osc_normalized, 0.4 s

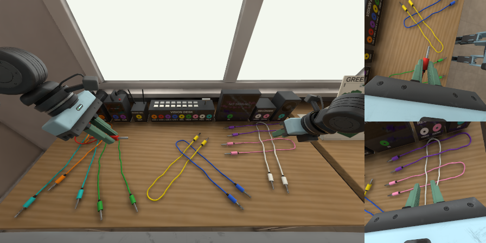R 489 -384 126, 42 1 -91, 1 -100 -1, 27. L 401 203 226, 1 -42 -91, -100 -1 -1, 13. Base. Head 0 46. Camera 189 0 505, 70 0 -72, 0 -100 0

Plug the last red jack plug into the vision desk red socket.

[0.000, 0.000, 0.000, 0.000, 0.000, 0.000, 0.51, 0.435, -0.298, -0.137, -0.008, 0.008, 0.825, 1.00, 0.000, 0.000, 0.000, 0.000, 0.000]
